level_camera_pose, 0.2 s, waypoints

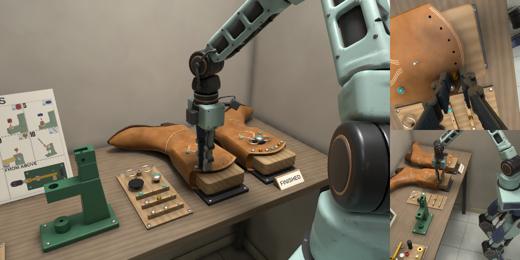R 27 447 755, -1 100 1, 49 1 -87, 19. Base. Camera 1345, 0 42 91, 100 0 0
R507612439499600501549501413019 B500500500

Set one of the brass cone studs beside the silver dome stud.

R507609439499600501549501413000
